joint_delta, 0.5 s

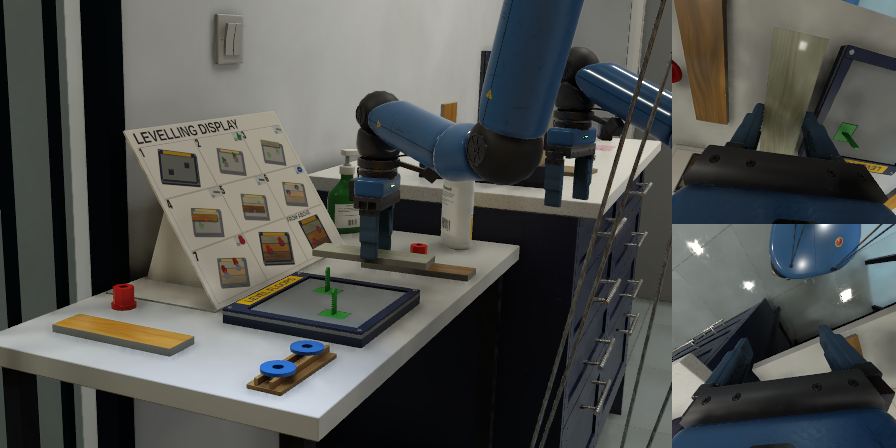R joints 5 -23 136 0 -113 -5, 279 -233 1025, 0 0 -100, 0 100 0, 94. L joints -20 8 91 0 -100 39, 464 74 949, 0 0 -100, -33 94 0, 55. Torso joints 845. Base. Camera -417 1165 1290, 65 -73 -21, -74 -67 2

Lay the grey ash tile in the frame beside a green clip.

R500499501500501500500 L559483548500469228494 B500500500
